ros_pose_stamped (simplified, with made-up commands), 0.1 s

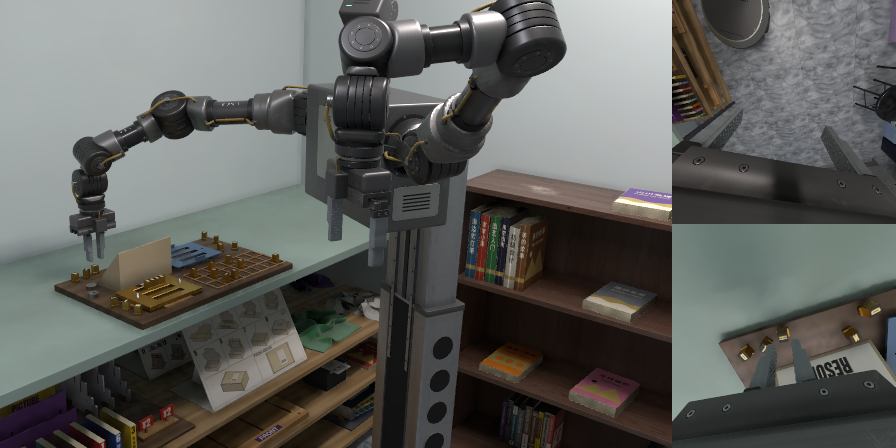R 576 -552 74, 0 0 -100, -94 -35 0, 22. L 383 505 420, 0 0 -100, 0 100 0, 110. Base. Camera 888 1362 762, -46 -84 -30, -88 47 4
right_pose: {position: {x: 0.5759, y: -0.5521, z: 0.0741}, orientation: {x: 0.821, y: -0.571, z: -0.001, w: 0.002}}
right_gripper: {position: 0.0217}
left_pose: {position: {x: 0.3827, y: 0.5048, z: 0.4197}, orientation: {x: 0.000, y: 1.000, z: 0.000, w: 0.000}}
left_gripper: {position: 0.1100}
base: {forward: 0.0000, left: 0.0000, turn_left: 0.000}

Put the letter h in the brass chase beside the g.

right_pose: {position: {x: 0.5761, y: -0.5516, z: 0.0639}, orientation: {x: 0.820, y: -0.572, z: -0.001, w: 0.002}}
left_pose: {position: {x: 0.3828, y: 0.5043, z: 0.4199}, orientation: {x: 0.000, y: 1.000, z: 0.000, w: 0.000}}
